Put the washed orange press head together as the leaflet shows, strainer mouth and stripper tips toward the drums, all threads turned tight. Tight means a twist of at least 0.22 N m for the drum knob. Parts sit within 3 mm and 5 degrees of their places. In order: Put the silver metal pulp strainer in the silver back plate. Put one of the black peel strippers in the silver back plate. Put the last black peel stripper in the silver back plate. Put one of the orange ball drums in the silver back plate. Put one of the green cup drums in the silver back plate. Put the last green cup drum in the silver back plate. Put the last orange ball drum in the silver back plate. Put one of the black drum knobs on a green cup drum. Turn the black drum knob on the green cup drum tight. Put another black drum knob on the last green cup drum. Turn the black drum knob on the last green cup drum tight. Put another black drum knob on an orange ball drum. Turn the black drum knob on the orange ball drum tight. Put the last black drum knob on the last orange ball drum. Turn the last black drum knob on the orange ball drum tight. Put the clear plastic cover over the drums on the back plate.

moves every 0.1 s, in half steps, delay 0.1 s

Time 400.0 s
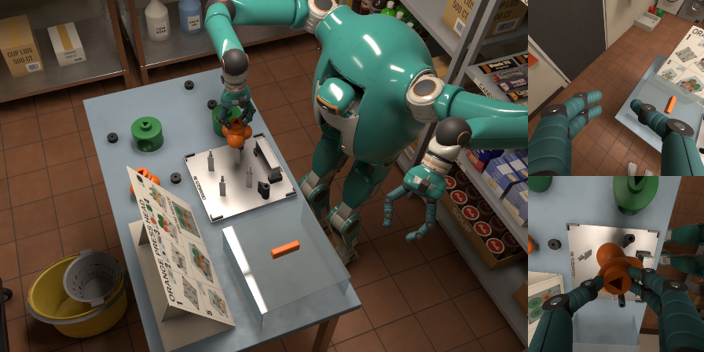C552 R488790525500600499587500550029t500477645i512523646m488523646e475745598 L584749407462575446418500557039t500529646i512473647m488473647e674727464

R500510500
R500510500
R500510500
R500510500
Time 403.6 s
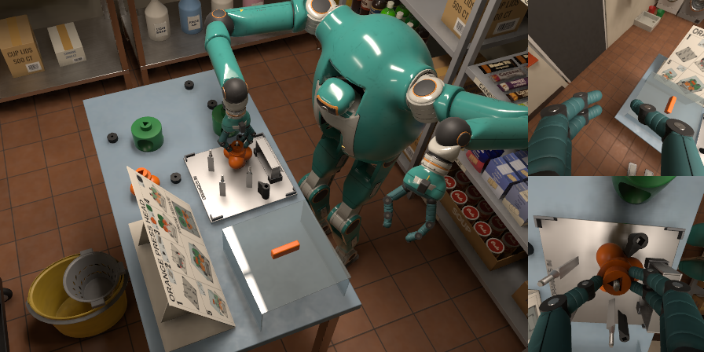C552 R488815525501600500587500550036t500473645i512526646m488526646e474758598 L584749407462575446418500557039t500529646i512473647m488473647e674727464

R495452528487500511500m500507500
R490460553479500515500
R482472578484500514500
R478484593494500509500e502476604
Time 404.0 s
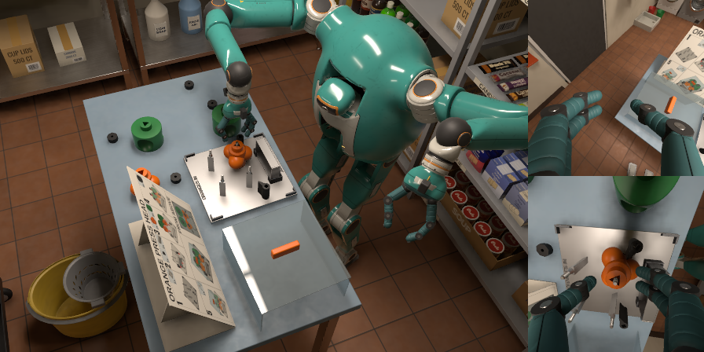C552 R487806530493599490586511549055t500463645i512535646m488536647e472753608 L584749406462575446418500557039t500529646i512473647m488473647e674727464

R476494599504500501500e509478600
R475498597509500496500e514482590
R475504595513500491500
R477514589516500488500
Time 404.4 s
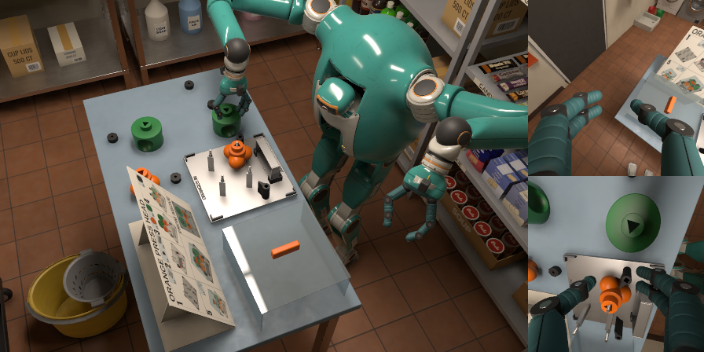C552 R482804551490599490586514549056t500463645i512536646m488536647e474748630 L584749407462575446418500557039t500529646i512473647m488473647e674727464

R483522566514500487500
R487528540509500488500
R495520519506500493500
hold
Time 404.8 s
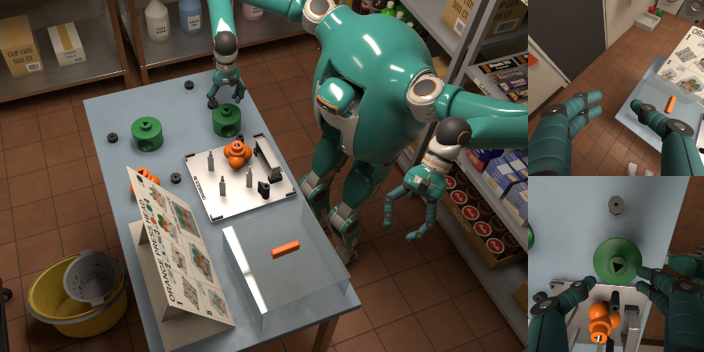C552 R478808566499600499587501550056t500463645i512536646m488536647e477748641 L584749407462575446418500557039t500529646i512473647m488473647e674727464

hold
hold
hold
R497524497
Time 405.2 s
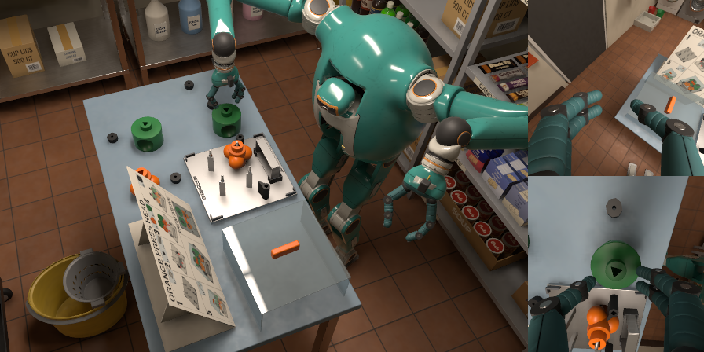C552 R478809567500600500587500550056t500463645i512536646m488536647e477748641 L584749407462575446418500557039t500529646i512473647m488473647e674727464

R495546497
R498548499
R499538502
R500522500500500500500
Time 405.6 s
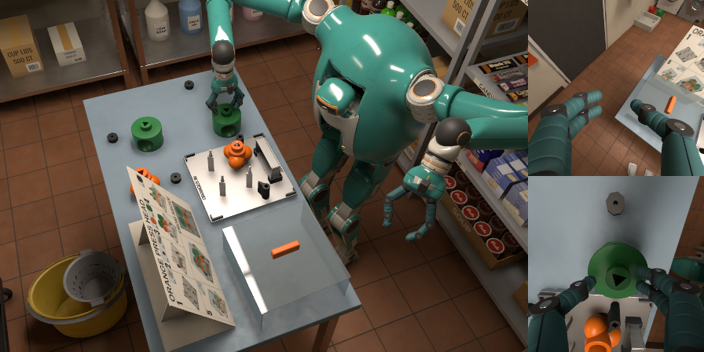C552 R477818566500600500587500550056t500463645i512536646m488536647e476752641 L584749407462575446418500557039t500529646i512473647m488473647e674727464

hold
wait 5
R502498501
hold
hold
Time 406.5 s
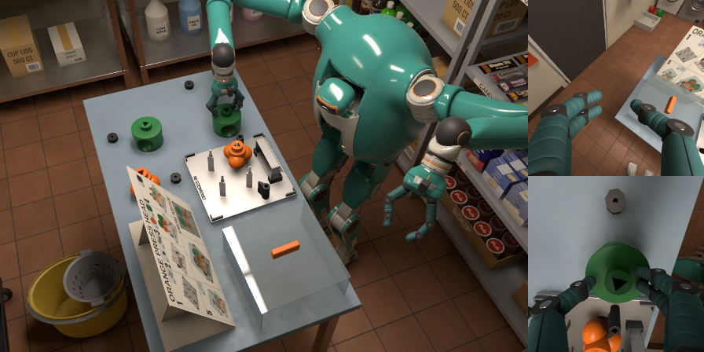C552 R478819566500600500587500550056t500463645i512536646m488536647e476753641 L584749407462575446418500557039t500529646i512473647m488473647e674727464

hold
Rt500508500i500492500m500492500
Rt500512500i500488500m500488500
Rt500511500m500488500
Rt500502500i500498500m500498500
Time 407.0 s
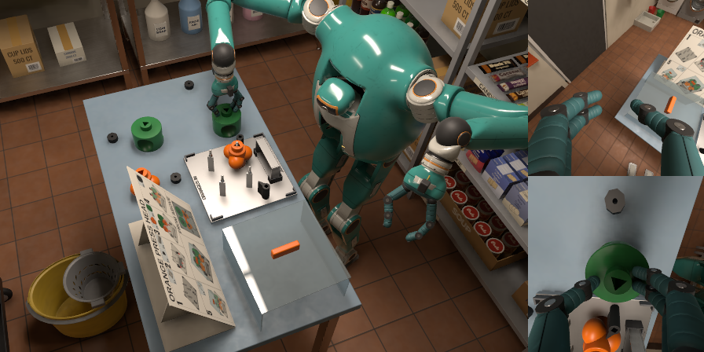C552 R478819566500600500587500550040t500471645i512528646m488528647e476753641 L584749407462575446418500557039t500529646i512473647m488473647e674727464

Rt500511497i500492498m500491498
Rt500520493i500485496m500484495
Rt500527488i500478493m500478492
Rt500525489m500479492
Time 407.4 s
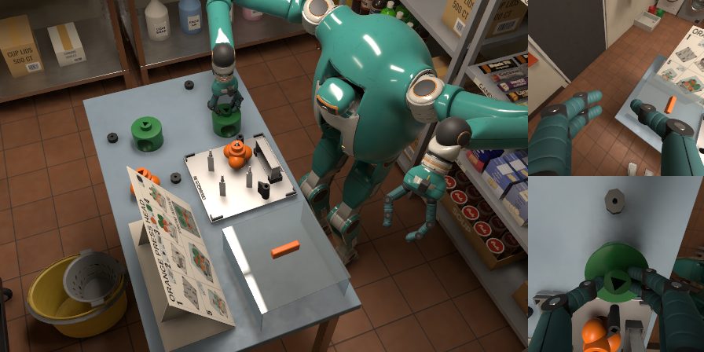C552 R478819566500600500587500550030t500477644i512523646m488524646e476753641 L584749407462575446418500557039t500529646i512473647m488473647e674727464

R500484500t500526489i500479493m500478492
R498454499m500477492
R498422493496494507500
R498398485489484520500
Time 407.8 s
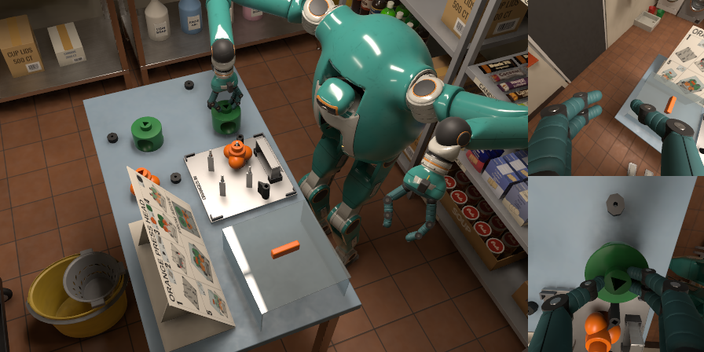C552 R477813566499600500586501550028t500478644i512523646m488523646e476751641 L584749407462575446418500557039t500529646i512473647m488473647e674727464

R496392466482474528500e508452502
R491406438482464530500e498466477
R484428411482458530500t500525489i500480493m500478492e488482451
R480448395487456528500e484494434
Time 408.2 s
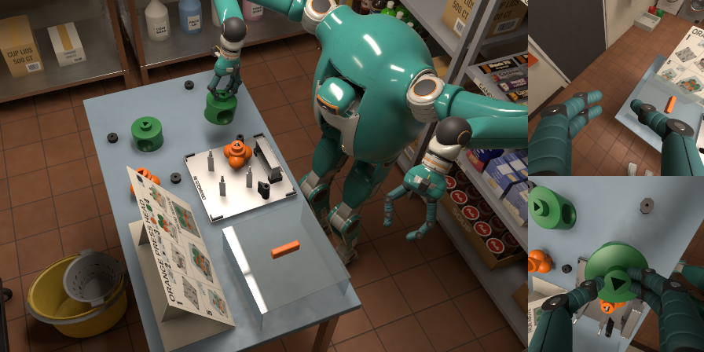C552 R476792556480597485571524566028t500477644i512523646m488523646e477743640 L585749407462575446418500557039t500529646i512473647m488473647e674727464

R478464387493456519500e482500412
R475472382505458505500e485500391
R475488390519464492500
R479490406525472484500
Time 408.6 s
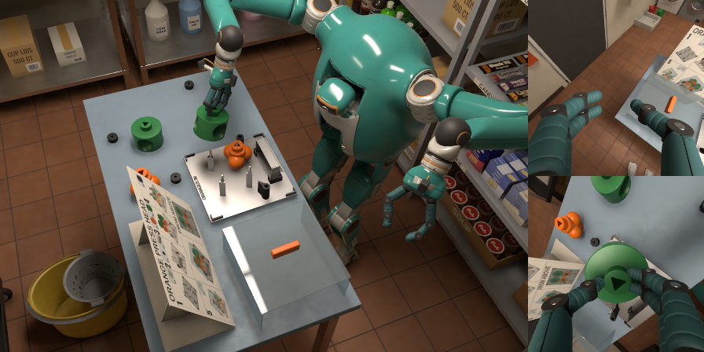C552 R470785531478595478544530585028t500477644i512523646m488523646e473742621 L584749407462575446418500557039t500529646i512473647m488473647e674727464

R483502421529478477500
R488512443527484476500
R493518465523490481500
R496514484513494489500
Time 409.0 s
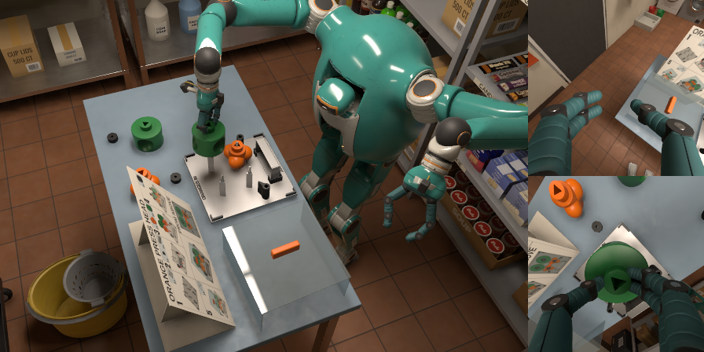C552 R468786517497600496533505594028t500477644i512523646m488523646e476743594 L584749407462575446418500557039t500529646i512473647m488473647e674727464

R497504497505498497500
hold
hold
hold
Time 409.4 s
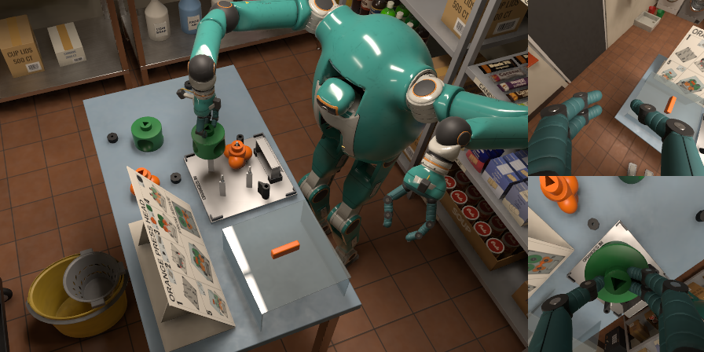C552 R467787516500600501531499595028t500477644i512523646m488523646e478743588 L584749407462575446418500557039t500529646i512473647m488473647e674727464

hold
R501500498
hold
R500500500
R500500500
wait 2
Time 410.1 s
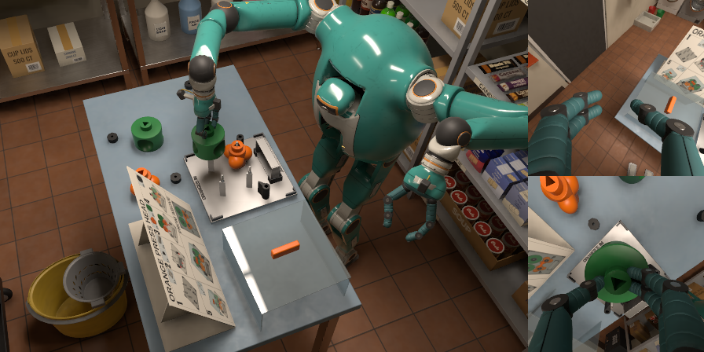C552 R467788516500600500532500595028t500477644i512523646m488523646e478744588 L584749407462575446418500557039t500529646i512473647m488473647e674727464

R502500501
R504504501500498500500
R504506499
R502508499
R500508500
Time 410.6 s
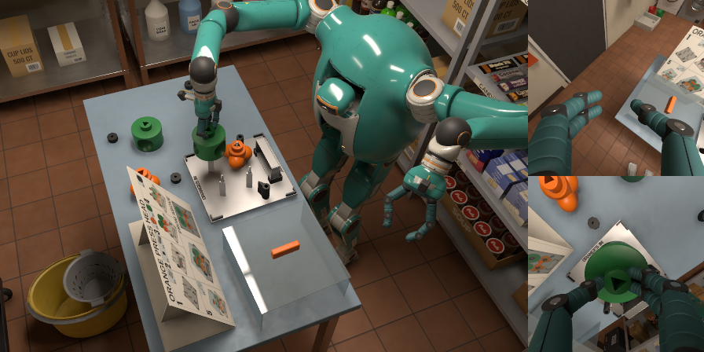C552 R468789516500600500531500595028t500477644i512523646m488523646e478744588 L584749407462575446418500557039t500529646i512473647m488473647e674727464

R500510500
R500510500
R502510501
R502508501
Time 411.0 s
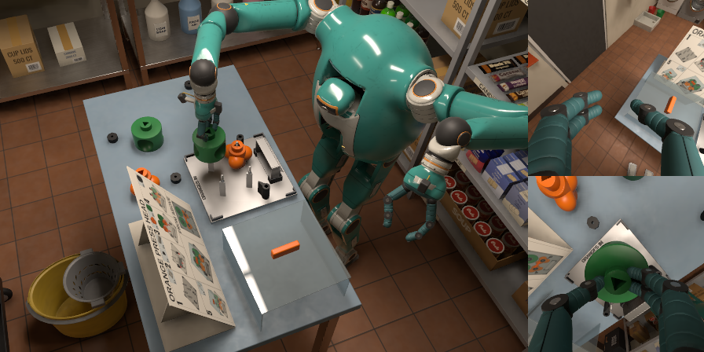C552 R468791515500600500531500595028t500477644i512523646m488523646e477745588 L584749407462575446418500557039t500529646i512473647m488473647e674727464

R500508500
R500508500
R500510500
R500510500
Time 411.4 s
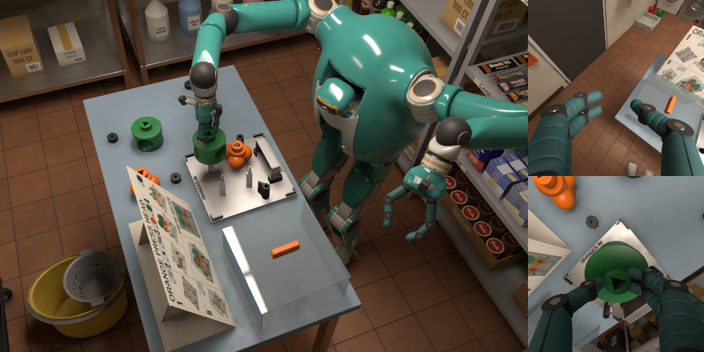C552 R468793515500600500531500595028t500477644i512523646m488523646e477746588 L584749407462575446418500557039t500529646i512473647m488473647e674727464

R500508500
R502508501
R502510501
R499510502
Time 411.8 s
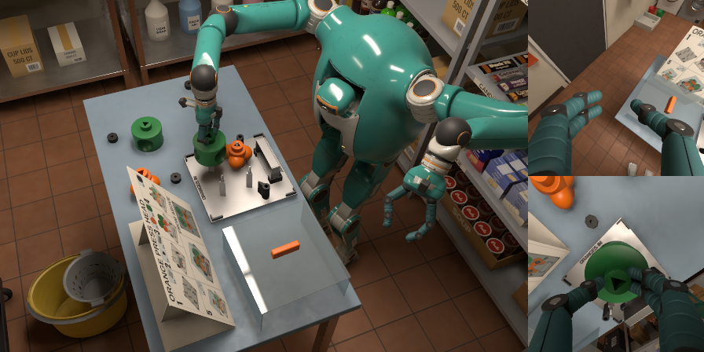C552 R468796515500600500531500595028t500477644i512523646m488523646e477748589 L584749407462575446418500557039t500529646i512473647m488473647e674727464

R498508501
R500508500
R500508500
R500506500
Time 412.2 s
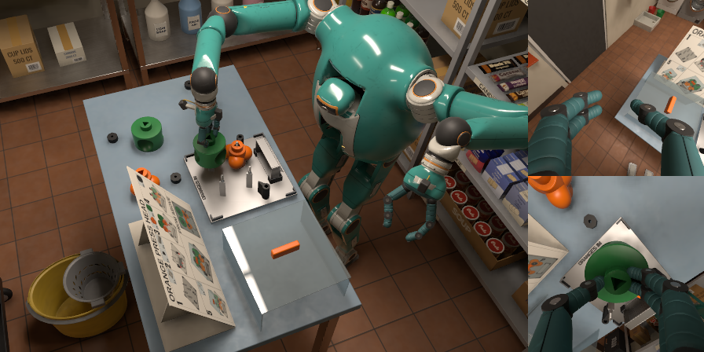C552 R468798516500600500531500595028t500477644i512523646m488523646e477749589 L584749407462575446418500557039t500529646i512473647m488473647e674727464

R500502500
hold
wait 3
R502498501
hold
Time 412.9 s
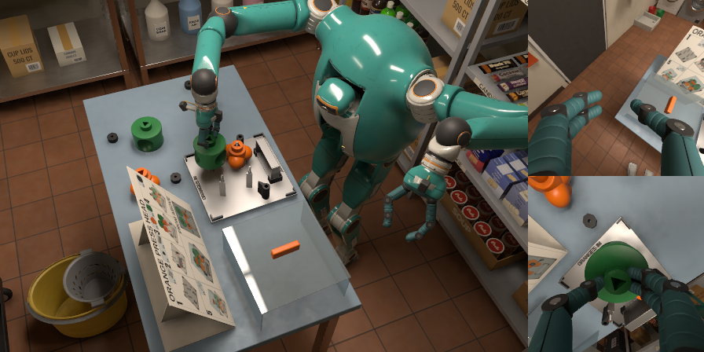C552 R468799516500600500531500595028t500477644i512523646m488523646e477749589 L584749407462575446418500557039t500529646i512473647m488473647e674727464

hold
R500518500
R500538500
R502550501
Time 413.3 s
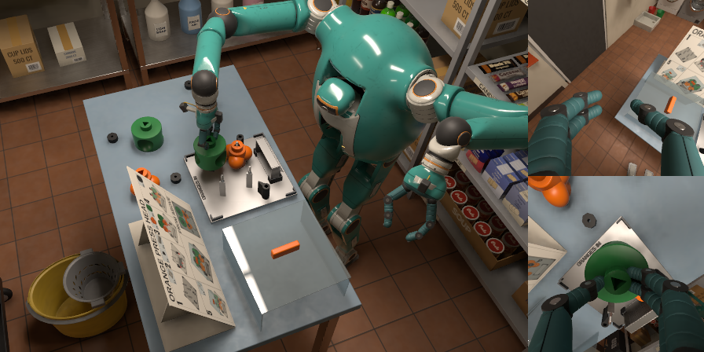C552 R468802516500600501531500595028t500477644i512523646m488523646e476750589 L584749407462575446418500557039t500529646i512473647m488473647e674727464

R500548500
R500544500
R502538501
R500526500
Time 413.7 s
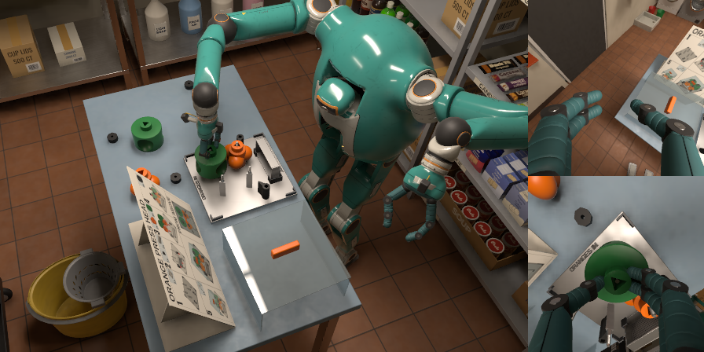C552 R468812516500600501531499595028t500477644i512523646m488523646e476755589 L584749407462575446418500557039t500529646i512473647m488473647e674727464

R500516500
R500506500
Rt500524490
hold
hold
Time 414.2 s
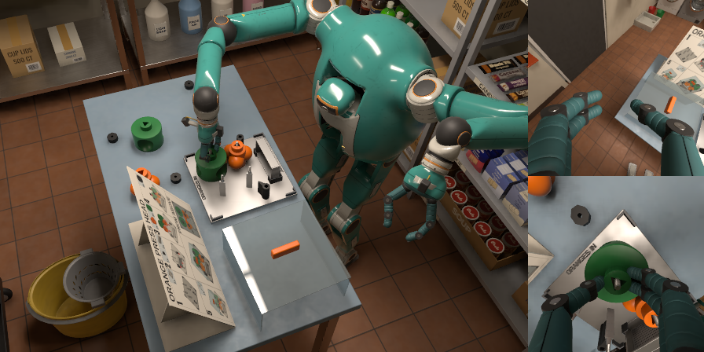C552 R468815516500600500531500595029t500477644i512523646m488523646e476758589 L584749407462575446418500557039t500529646i512473647m488473647e674727464

R500502500t500513496i500489497m500489497
R500504500t500501500i500499500m500499500
Rt500499500i500501500m500501500
R500502500t500498500i500503500m500503500
R500500500t500497500i500503500m500504500
R500494500t500492500i500508500m500508500
R500474500498498501500t500488500i500510500m500509500
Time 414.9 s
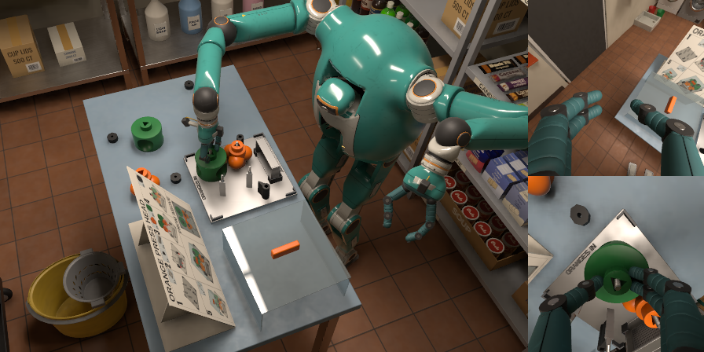C552 R468816516500600501531499595036t500474645i512526646m488527646e476758589 L584749407462575446418500557039t500529646i512473647m488473647e674727464

R499456502494498507500t500491500
R495458513486500515500t500495501
R489470526479500524500i500502501m500502500
R479480542476500527500
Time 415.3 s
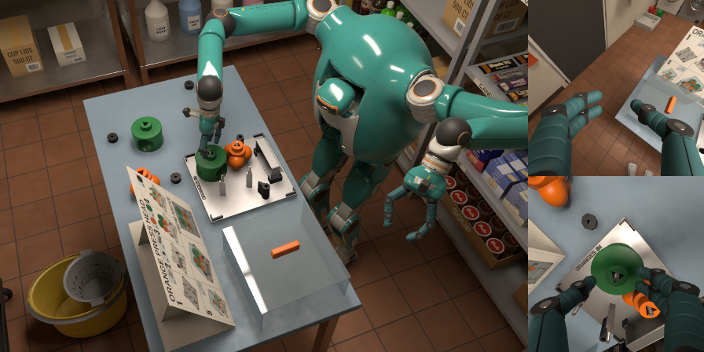C552 R467808517492599493530509595054t500463645i512535646m488535646e475754594 L584749407462575446418500557039t500529646i512473647m488473647e674727464

R472484553476500529500
R463488571480500528500
R453492585485500527500
R447494594490502524500
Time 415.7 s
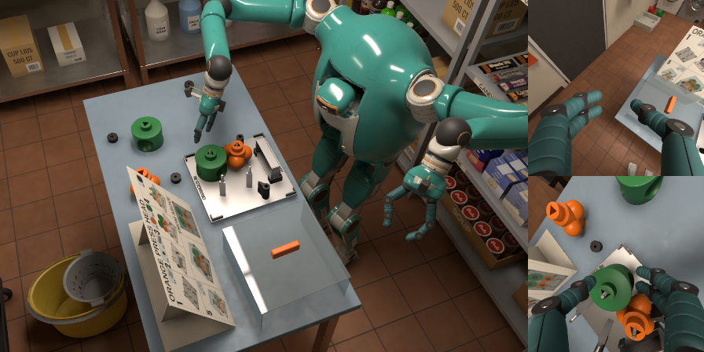C552 R459804530471593478525530592055t500463646i512536647m488535646e472752614 L584749407462575446418500557039t500529646i512473647m488473647e674727464

R446498595494502521500
R445498593499502520500
R448500588499502518500
R458500574498502516500e527482571
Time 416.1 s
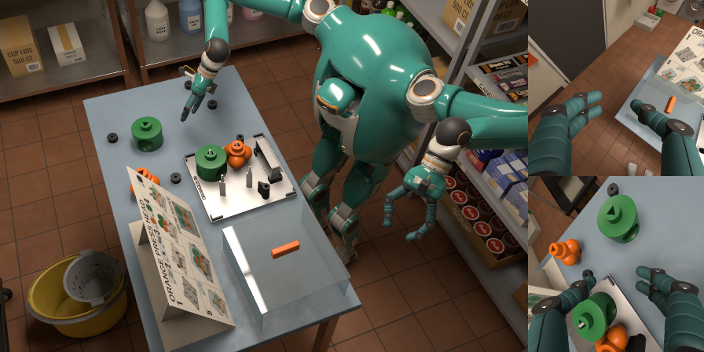C552 R447803550456586475521537590055t500463646i512536647m488535646e475750637 L584749407462575446418500557039t500529646i512473647m488473647e674727464

R469500554496502514500
R484500529
R496500509499500502500
hold
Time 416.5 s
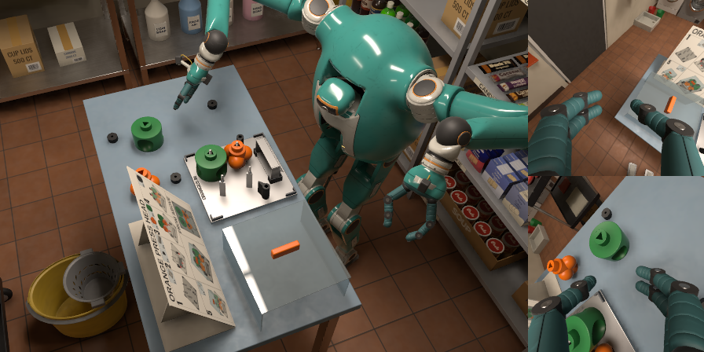C552 R442803560449582474519541589055t500463646i512536647m488535646e480747649 L584749407462575446418500557039t500529646i512473647m488473647e674727464

hold
B501500501
B507500510
B519500527
R497504497500500500500 B532501544
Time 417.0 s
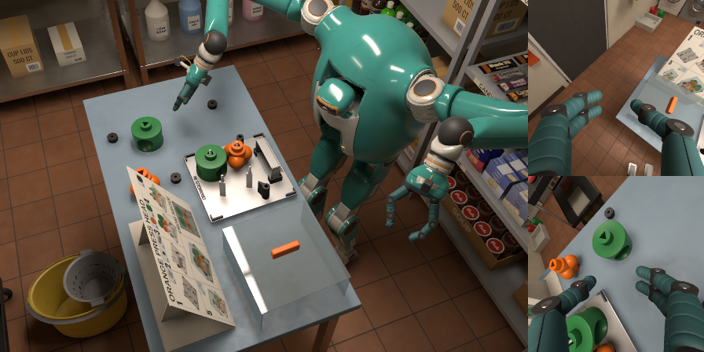C552 R441803556449581472517541590055t500463646i512536647m488535646e479747647 L587749406463575445417500556039t500529646i512473647m488473647e674727465

B540502556
B543502560
B541502557
B533502547
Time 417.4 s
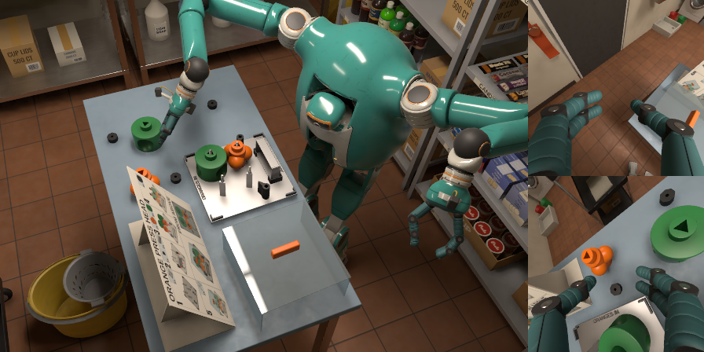C552 R432804519454582465502541591055t500463646i512536647m488535646e456747619 L600749395473575440409500541039t500529646i512473647m488473647e678727468

B521501531
R503498503 B508500512
hold
hold
